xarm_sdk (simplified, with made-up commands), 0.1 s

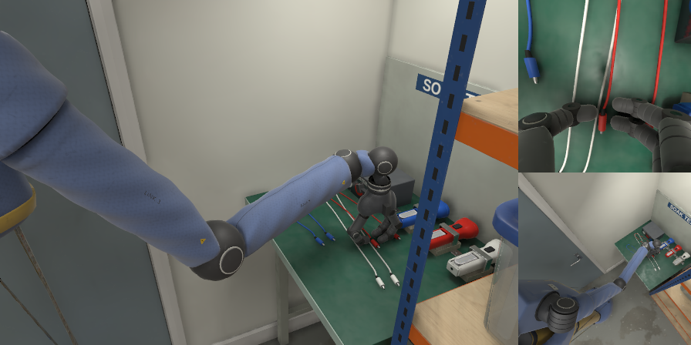R 809 -568 2, 0 0 -100, 80 -60 0, 20, tips 0 -22 158, 15 21 160, -15 20 160. Base. Camera -77 -792 748, 71 49 -50, 54 -84 -5
arm.set_servo_cartesian([808.8, -568.0, 2.0, -180.0, 0.3, 53.4])
arm.set_gripper_position(111)
arm.move_thumb(0.0, -21.9, 158.3)
arm.move_index(15.2, 20.5, 159.7)
arm.move_middle(-15.2, 20.5, 159.8)
base.move(0.0, 0.0, 0.0)

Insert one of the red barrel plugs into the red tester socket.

arm.set_servo_cartesian([808.6, -567.9, 1.6, -180.0, 0.3, 53.4])
arm.set_gripper_position(88)
arm.move_thumb(0.0, -17.9, 158.3)
arm.move_index(15.2, 17.5, 159.7)
arm.move_middle(-15.2, 17.5, 159.9)
